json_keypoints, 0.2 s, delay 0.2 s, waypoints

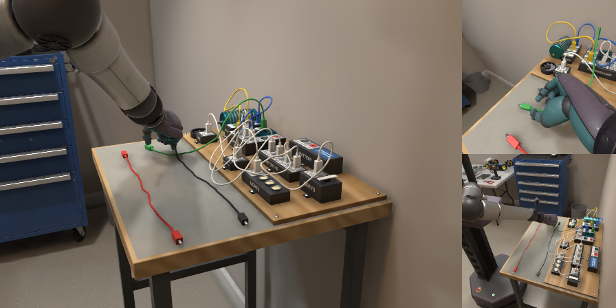R 488 187 857, -19 63 -76, 96 29 1, 8, tips 15 30 124, 15 63 125, 7 43 74, -10 40 66, -21 39 59. Base. Camera 265 -842 1190, 36 87 -34, 92 -39 -2
{"arm": {"points": [510.7, 111.9, 947.6, 475.0, 183.2, 856.9, 501.9, 191.4, 857.1], "thumb": [15.3, 30.1, 124.2], "index": [15.3, 63.0, 125.5], "middle": [6.7, 43.5, 74.0], "ring": [-9.6, 39.9, 65.9], "little": [-21.1, 38.8, 59.5]}, "base": [0.0, 0.0, 0.000]}

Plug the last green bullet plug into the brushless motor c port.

{"arm": {"points": [508.8, 119.8, 943.0, 473.2, 191.2, 852.3, 499.9, 199.3, 852.4], "thumb": [16.2, 29.8, 123.9], "index": [15.1, 63.9, 125.6], "middle": [6.6, 43.5, 74.2], "ring": [-9.6, 40.4, 65.5], "little": [-20.9, 38.9, 59.6]}, "base": [-0.1, 0.2, 0.000]}
